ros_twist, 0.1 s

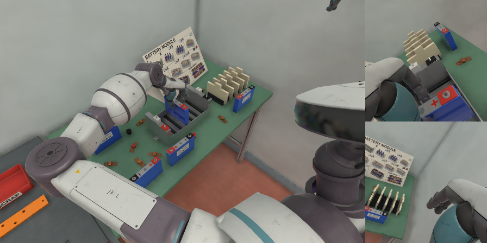R 477 -545 546, 0 0 -100, 100 0 0, 119, tips 21 -13 152, 30 130 154, 6 130 155. L 762 3 151, 2 0 -100, -26 97 0, 20, tips 21 -37 153, 30 -78 155, 6 -78 155. Base. Camera 101 331 850, 58 -32 -75, -50 -87 -2

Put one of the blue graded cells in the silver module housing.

right_twist: {linear: {x: 0.000, y: 0.000, z: 0.000}, angular: {x: 0.00, y: 0.00, z: 0.00}}
right_gripper: {position: 0.119}
right_thumb: {thumb_x: 0.000, thumb_y: 0.000, thumb_z: 0.000}
right_index: {index_x: 0.000, index_y: 0.000, index_z: 0.000}
right_middle: {middle_x: 0.000, middle_y: 0.000, middle_z: 0.000}
left_twist: {linear: {x: -0.001, y: -0.001, z: -0.094}, angular: {x: 0.00, y: 0.00, z: 0.00}}
left_gripper: {position: 0.006}
left_thumb: {thumb_x: 0.000, thumb_y: 0.000, thumb_z: 0.000}
left_index: {index_x: 0.000, index_y: 0.000, index_z: 0.000}
left_middle: {middle_x: 0.000, middle_y: 0.000, middle_z: 0.000}
cmd_vel: {linear: {x: 0.000, y: 0.000}, angular: {z: 0.00}}
